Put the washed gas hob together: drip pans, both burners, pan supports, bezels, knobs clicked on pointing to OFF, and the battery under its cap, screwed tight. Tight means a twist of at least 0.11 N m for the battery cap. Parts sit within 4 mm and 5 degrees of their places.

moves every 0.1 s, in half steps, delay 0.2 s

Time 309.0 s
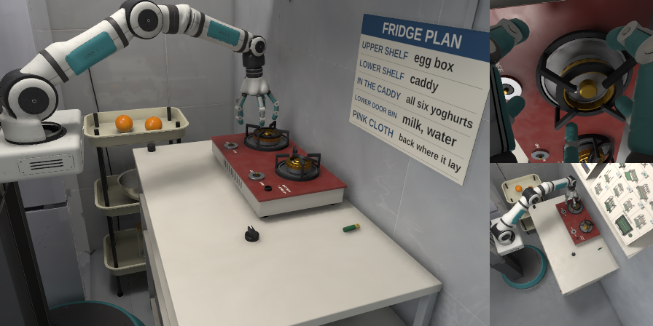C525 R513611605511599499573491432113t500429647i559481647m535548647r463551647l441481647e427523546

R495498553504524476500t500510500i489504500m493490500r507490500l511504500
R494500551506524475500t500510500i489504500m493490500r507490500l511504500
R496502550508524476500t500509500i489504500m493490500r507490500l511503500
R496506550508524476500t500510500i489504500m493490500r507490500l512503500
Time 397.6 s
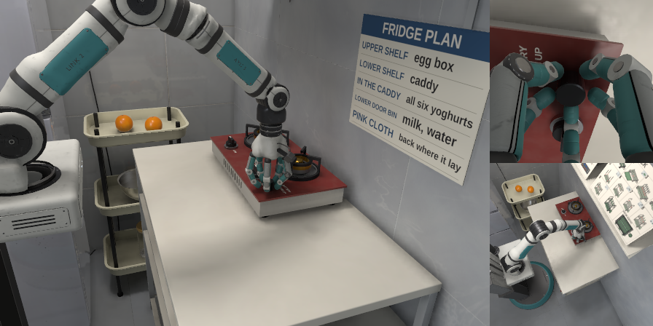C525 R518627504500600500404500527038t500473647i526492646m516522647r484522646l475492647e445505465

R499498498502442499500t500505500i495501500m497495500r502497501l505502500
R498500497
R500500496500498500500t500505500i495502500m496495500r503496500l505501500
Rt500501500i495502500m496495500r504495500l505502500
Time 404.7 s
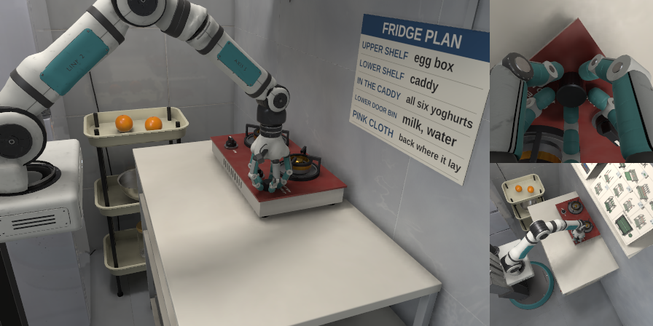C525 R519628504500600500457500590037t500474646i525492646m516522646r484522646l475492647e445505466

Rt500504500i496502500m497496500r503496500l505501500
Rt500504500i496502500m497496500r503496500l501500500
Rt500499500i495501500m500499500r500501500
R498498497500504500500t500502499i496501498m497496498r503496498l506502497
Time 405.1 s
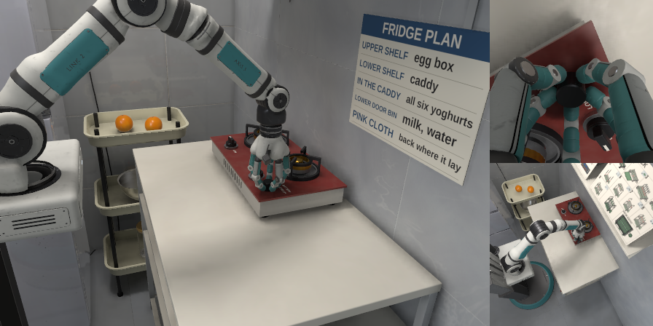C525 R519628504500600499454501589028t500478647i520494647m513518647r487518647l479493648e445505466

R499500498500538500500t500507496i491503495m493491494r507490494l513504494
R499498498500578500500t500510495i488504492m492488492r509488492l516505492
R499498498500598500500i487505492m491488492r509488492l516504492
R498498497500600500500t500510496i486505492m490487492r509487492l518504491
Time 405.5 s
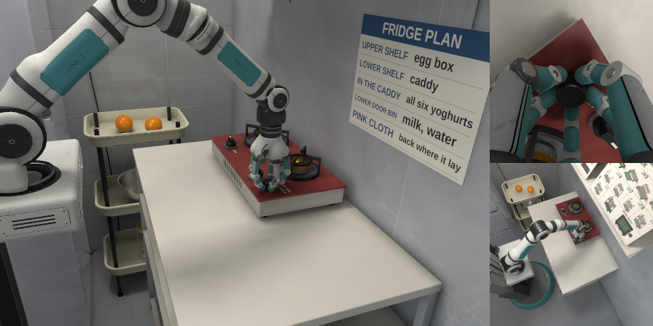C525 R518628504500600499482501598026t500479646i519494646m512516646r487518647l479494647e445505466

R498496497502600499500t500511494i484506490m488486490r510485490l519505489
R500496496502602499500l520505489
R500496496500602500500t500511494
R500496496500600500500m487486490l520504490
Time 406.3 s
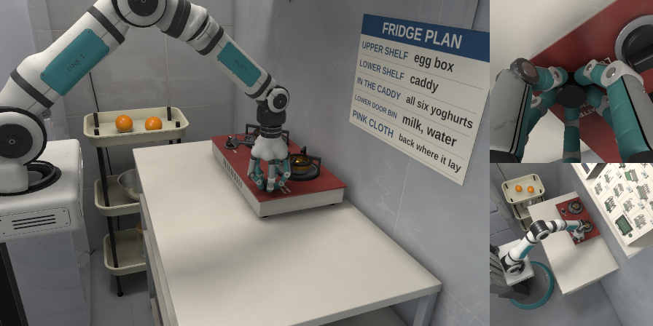C525 R519628505500600500598500519025t500480646i519494646m513516646r488518646l480495647e445505466

R498496497500600500500
R499496494502602499500
R499496494502602499500m486487490l520503489
R497496495500600500500
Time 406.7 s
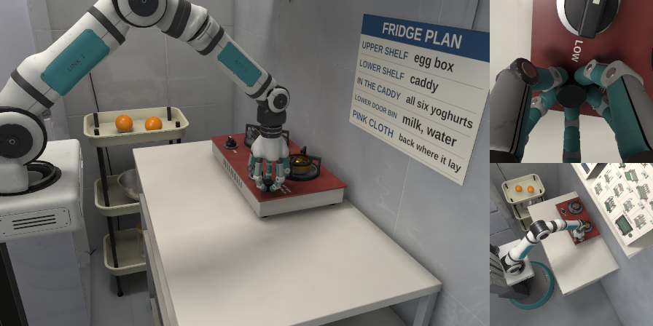C525 R519628505500600500583500445025t500480646i519494646m513516646r488517646l480494647e445505466

R497496495500600500500
R497496495500602500500
R498496497500602500500i485509491m484489490r507484492l520501489
R498494497500602500500
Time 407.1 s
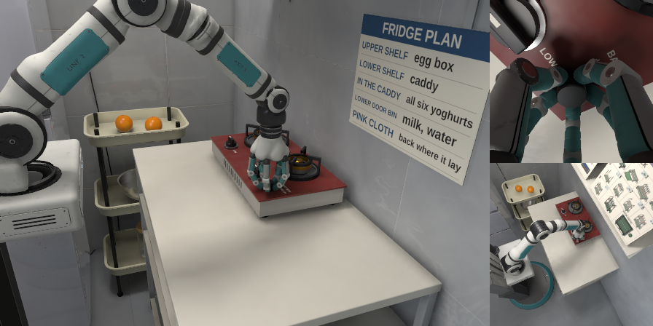C525 R519628505500600500521500402025t500480646i518491646m515514646r491518646l480496647e445505466

R500494496500600500500i487516490m480491489r501482492l521494489
R497496495500578500500i489520491r497480492l521493490
R496494498500552500500t501512494i490522491m479495491r494479492l523489489
R498498497500494500500t501512494i491521491m478498491r492478492l524487489
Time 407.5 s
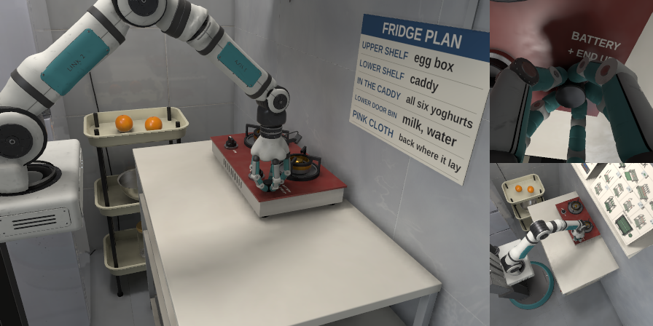C525 R519628504500600500455500411024t500479646i515488645m516510645r498520645l479502646e445505466

hold
Rt501513493m479499492r493478492
hold
Rt501513493
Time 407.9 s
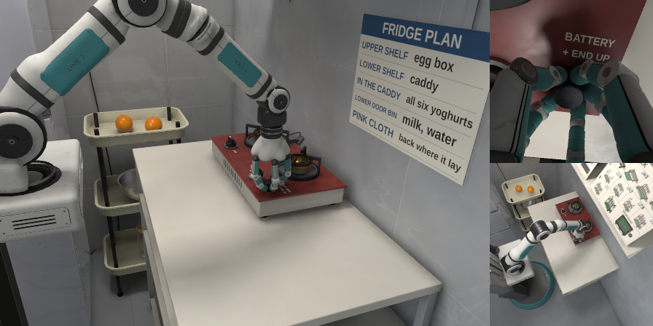C525 R519628504501600500458501409023t500479646i516491645m514510645r496520645l477501646e446505465

R496498500t501511495i491506495m487496494r497483494l522493491
R499498503t500506497i497497499m500495498r502496498l508499497
R500496504t500502499i502495502m510494501r505504500l498502500
Rt500502499m510495501r504504500l498502500
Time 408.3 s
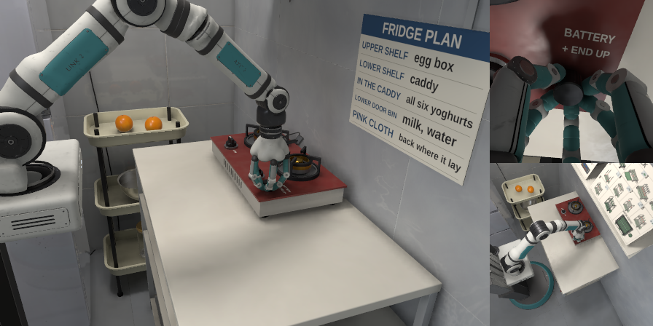C525 R519628504500600500457500410024t500476647i518506643m504517644r490515645l479498647e445505465

Rt500501499i501495501m508495500r502503500l497501500
R500498500i501496500m502498499r501503499l498500500
R500496500t500498499i501496500m503499498r500503499l497499500
R499482498t500495500i505493500m505503499r496505500l495496500
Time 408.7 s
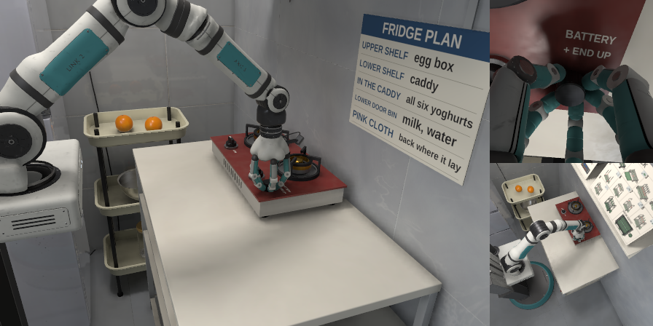C525 R519628504500600500457500410028t500476646i522502645m514515646r493520646l476500647e445505466

R499462498i506492501m504506500r493503501l497494500
R498436501500496500500t500498500i504491501m502507501r493501501l498494500
R498418508500494500500t500499500i503495501m500506501r494500501l499495500
R498426523500488500500t500496500i504497501m501506501r494503501l496496500
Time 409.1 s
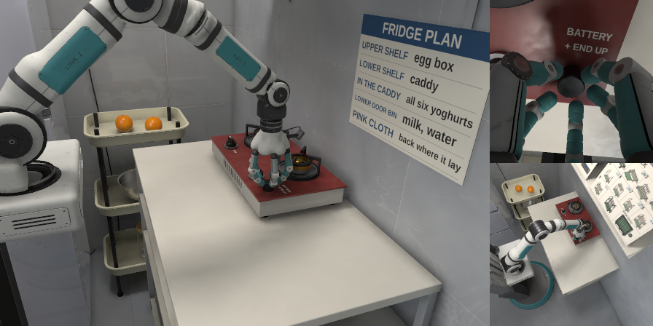C525 R519620505500600500458500409038t500472646i526493646m518520646r487524646l473495647e443502464

R497450537500480500500t500492501i507498501m503507501r493506501l493496500
R499474548500476500500t500490500i510497500m505509500r493508500l491496500
R499490555500474500500t500489500i511496500m507510500r493509500l489495500
R497496556500472500500t500489500i512496500m507510500r493509500l489495500
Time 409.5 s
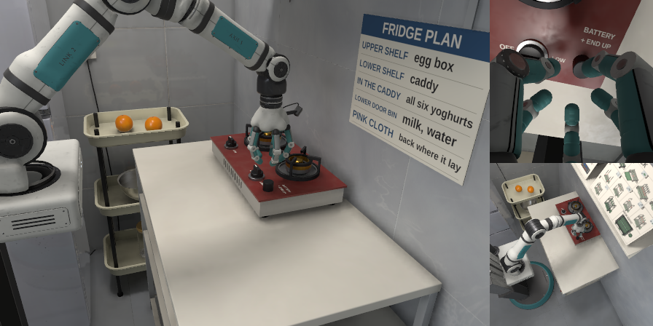C525 R519608513501600500470500405053t500465647i532490647m520527647r480528647l467490646e440500466

R497498556500472500500t500488500i512496500m507510500r492510500l488496500
R497498556501472502500t500488500i512496500m507510500r492510500l489496500
R498498558501472502500t500489500i512496500m507510500r493510500l488496500
R497498556502472499500t500489500i512496500m507510500r493510500l488496500
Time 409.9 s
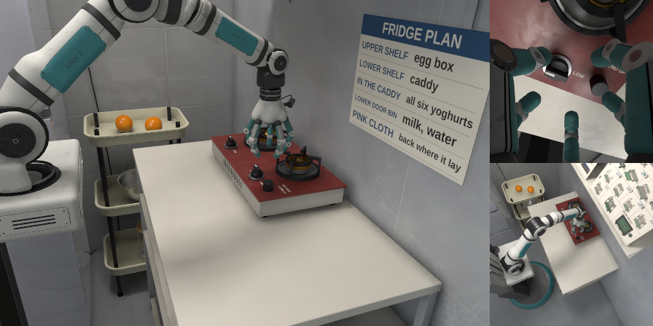C525 R519608526500600500492500400081t500451647i546485646m528539647r472539647l454485647e441505472

R497498556502470499500t500489500i512496500m507510500r493510500l488496500
R497498556500472500500t500488500i511496500m507510500r493510500l489496500
R497498556500472500500t500488500i511496500m507510500r493510500l489496500
R497498556502472499500t500489500i511496500m507510500r493510500l489496500
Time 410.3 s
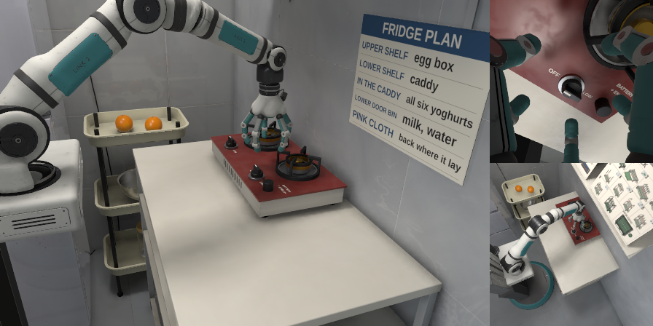C525 R519608539500600500514500401109t500437647i559481647m536550647r464550647l441481647e443512479

R497498556502472499500t500489500i511496500m507510500r493510500l488497500
R497498556500472500500t500489500i511497500m507509500r493509500l489497500
R497498556500472500500
R498502553500474500500
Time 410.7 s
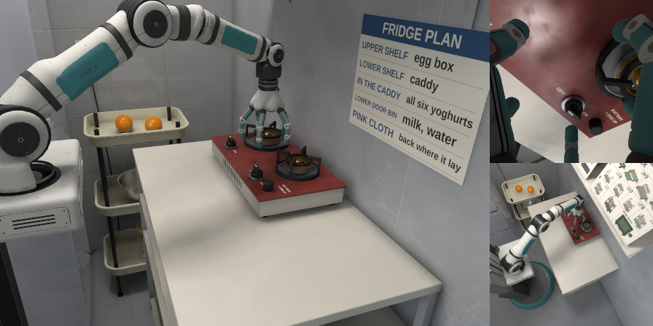C525 R518608553500600499536499407137t500423647i572476647m545562647r455562647l427476647e445521486

R496508547503476501500
R499518532503482501500
R498528515500490500500
R499534506
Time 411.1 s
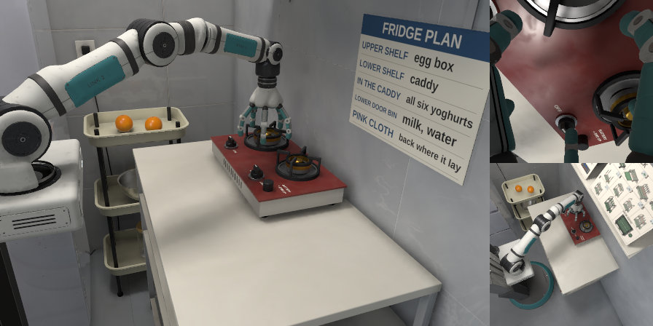C525 R518611563500600500552500414145t500419647i576475647m547565647r453565647l424475647e446532492

R500536500
R498534497
R498528497
R498514497
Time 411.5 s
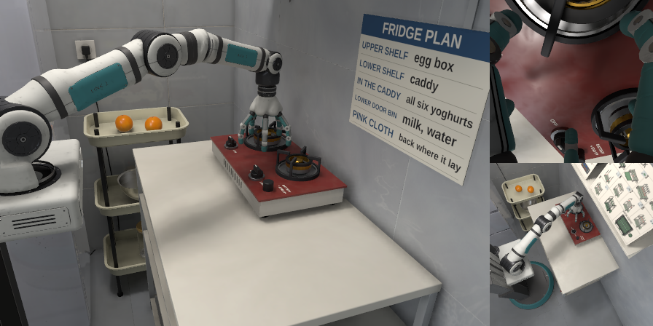C525 R519619564500600499553500415145t500419647i576475647m547565647r453565647l424475647e447537494

R498502497
hold
hold
hold
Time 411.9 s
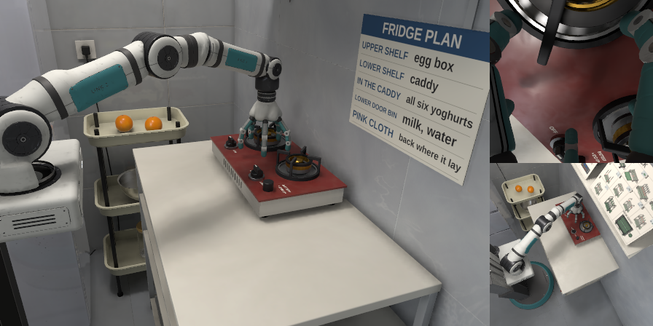C525 R518621564500600500553500415145t500419647i576475647m547565647r453565647l424475647e447538494

hold
hold
R499496494
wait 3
R497500499
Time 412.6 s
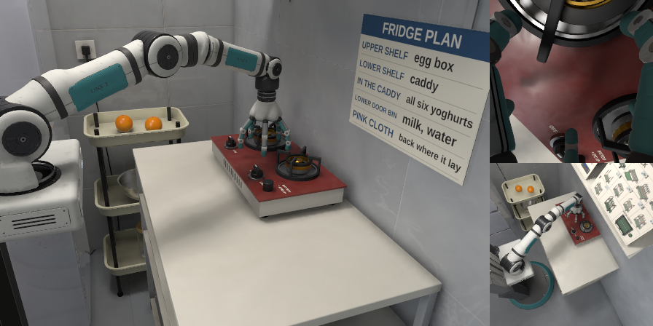C525 R519621564500600500553500415145t500419647i576475647m547565647r453565647l424475647e447537494

R496500500
R494498501
R495496503
R495498503
R496498500
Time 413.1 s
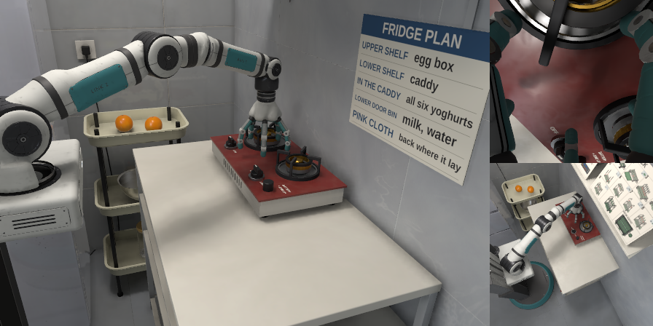C525 R518621565500600500553500415145t500419647i576475647m547565647r453565647l424475647e447538494

hold
hold
hold
hold
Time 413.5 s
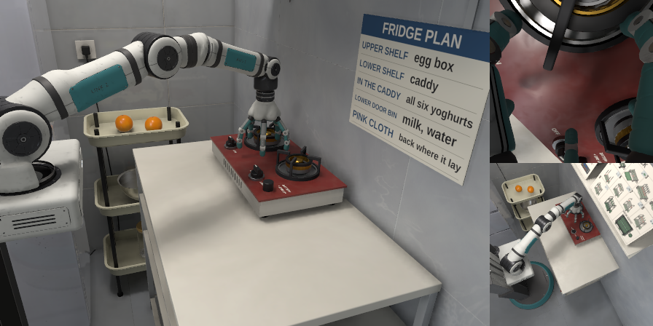C525 R517621566500600500553500415145t500419647i576476647m547565647r453565647l424475647e447538495

R496498498
hold
R497496499
Ri501499500
R501490494
R502480492
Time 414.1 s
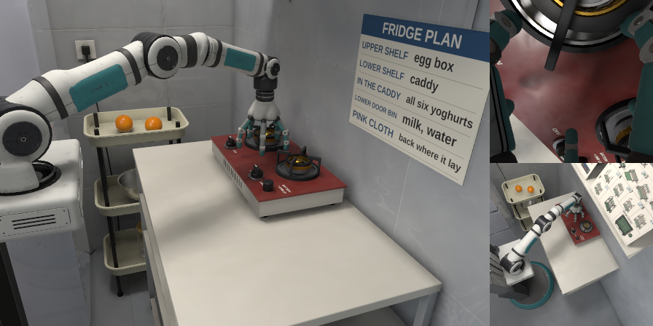C525 R517621566500600500553500415145t500419647i577476647m547565647r453565647l424475647e447538495

R502458492
R497438492
R485426488
R473426479
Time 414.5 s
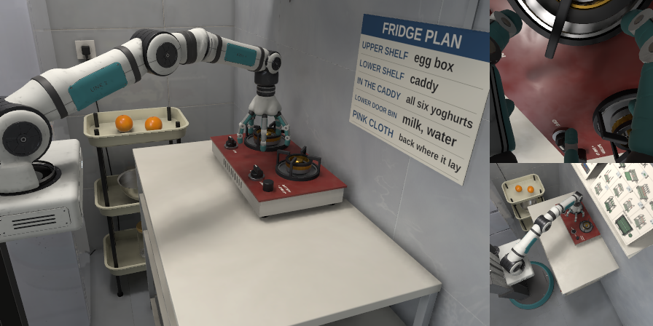C525 R518613565500600500553500415145t500419647i577475647m547565647r453565647l424475647e446534493

R456444468
R442468456
R433480450
R427484444
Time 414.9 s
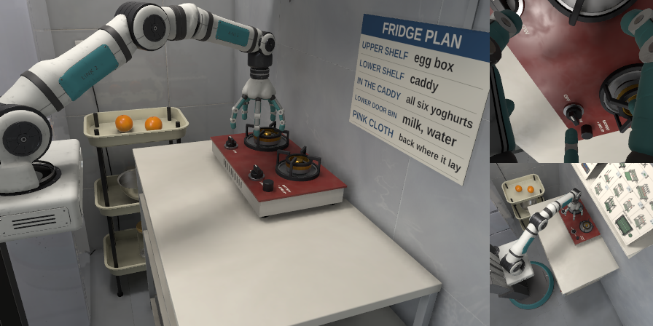C525 R509601559500600500553500415145t500419647i578475647m547565647r453565647l424475647e439515487

R424488444
R427490447
R442492456
R462494470
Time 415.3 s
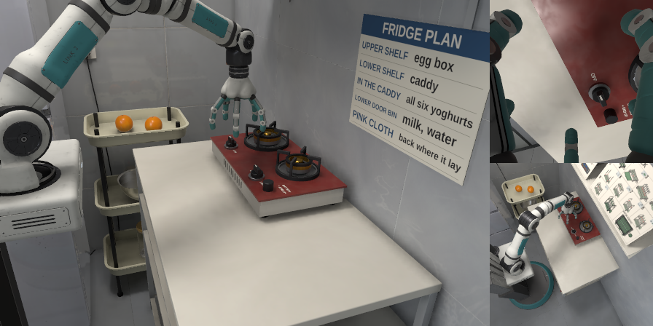C525 R492599547500600500553500415145t500419647i578475647m547565647r453565647l424475647e427498478

R479496482
hold
hold
hold
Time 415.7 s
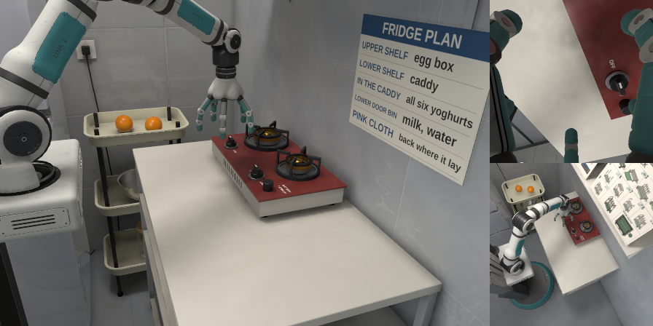C525 R487598543500600500553500415145t500419647i578475647m547565647r453565647l424475647e424494475

hold
hold
hold
hold
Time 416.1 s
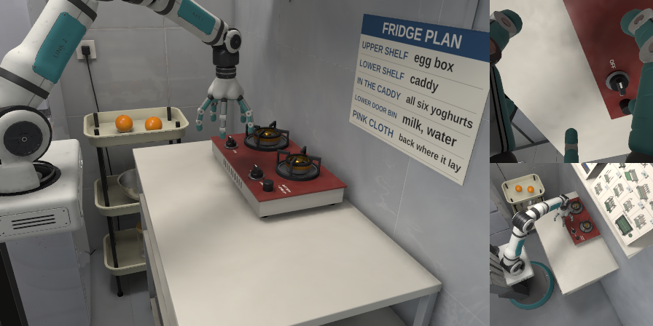C525 R487598543500600500553500415145t500419647i578475647m547565647r453565647l424475647e424494475

hold
hold
hold
hold
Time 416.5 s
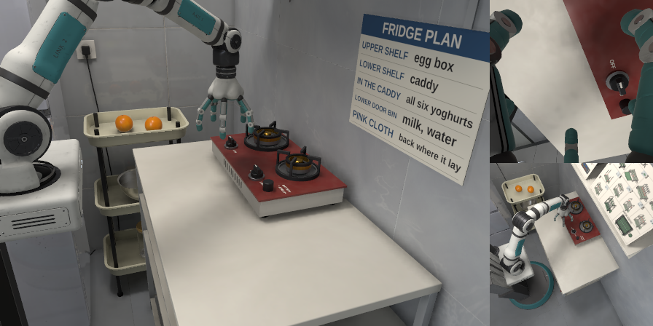C525 R487598543500600500553500415145t500419647i578475647m547565647r453565647l424475647e424494475

done
